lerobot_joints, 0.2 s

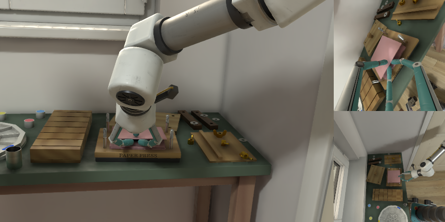R joints -30 67 -24 129 161 42 78, 357 -296 53, 75 7 -66, -65 -7 -75, 13, tips 0 -13 199, 11 6 199, -11 6 199. Torso joints 484. Base. Camera -451 -381 380, 95 2 -30, 4 -100 5
{"j1.pos": -29.8, "j2.pos": 67.1, "j3.pos": -24.1, "j4.pos": 129.2, "j5.pos": 161.4, "j6.pos": 41.7, "j7.pos": 77.9, "grip.pos": 7, "thumb_x.pos": 0.0, "thumb_y.pos": -12.7, "thumb_z.pos": 199.2, "index_x.pos": 11.1, "index_y.pos": 6.3, "index_z.pos": 199.2, "middle_x.pos": -11.0, "middle_y.pos": 6.3, "middle_z.pos": 199.3, "t1.pos": 483.8, "forward.pos": 0.0, "left.pos": 0.0, "turn_left.pos": 0.0}

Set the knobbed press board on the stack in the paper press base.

{"j1.pos": -31.2, "j2.pos": 68.4, "j3.pos": -23.8, "j4.pos": 130.1, "j5.pos": 161.4, "j6.pos": 41.8, "j7.pos": 78.9, "grip.pos": 7, "thumb_x.pos": 0.0, "thumb_y.pos": -12.7, "thumb_z.pos": 199.1, "index_x.pos": 11.1, "index_y.pos": 6.3, "index_z.pos": 199.2, "middle_x.pos": -11.6, "middle_y.pos": 6.7, "middle_z.pos": 199.6, "t1.pos": 483.8, "forward.pos": 0.0, "left.pos": 0.1, "turn_left.pos": 0.0}
